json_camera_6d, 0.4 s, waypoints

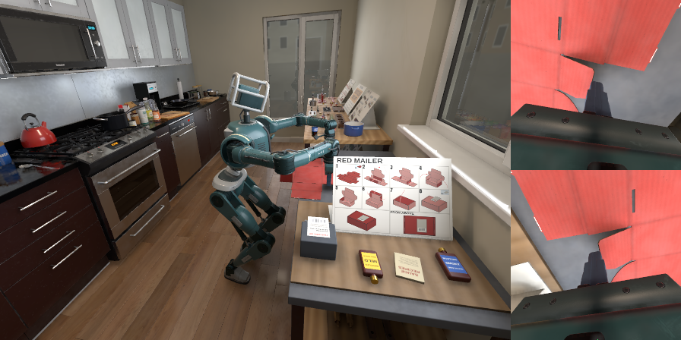R 378 69 1237, 7 91 41, 22 -42 88, 0. L 474 -92 1576, 5 90 43, 23 -43 87, 0. Base. Camera 648, -6 -91 -42
{"right": {"position": [0.378, 0.069, 1.237], "rotation": [-0.972, -0.027, 0.235, 0.225, -0.417, 0.881], "gripper": 0.000}, "left": {"position": [0.474, -0.092, 1.576], "rotation": [-0.973, -0.052, 0.226, 0.226, -0.429, 0.874], "gripper": 0.000}, "base": [0.000, 0.000, 0.000]}

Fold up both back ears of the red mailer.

{"right": {"position": [0.377, 0.105, 1.239], "rotation": [-0.972, -0.027, 0.234, 0.205, -0.580, 0.788], "gripper": 0.000}, "left": {"position": [0.480, -0.067, 1.603], "rotation": [-0.972, -0.055, 0.228, 0.235, -0.253, 0.939], "gripper": 0.000}, "base": [0.000, 0.000, 0.000]}
